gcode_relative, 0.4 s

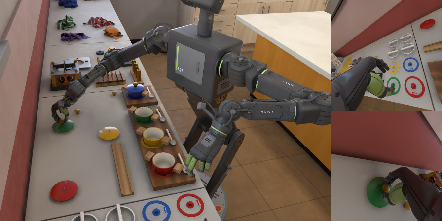R 511 -444 44, 0 0 -100, 47 -88 0, 20, tips 13 30 124, 24 64 125, 6 66 125, -10 42 56, -22 42 51. L 386 336 230, 0 1 -100, -100 0 0, 52, tips 15 -13 124, 24 -81 126, 6 -80 125, -10 -40 66, -22 -39 60. Base. Camera 969 759 936, -58 -59 -56, -73 68 4

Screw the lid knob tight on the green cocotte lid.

T1 G91 G1 X0.5 Y0.9 Z0.0 A-0.3 B0.0 C-21.9 S5.3
T2 G91 G1 X0.4 Y0.2 Z-0.2
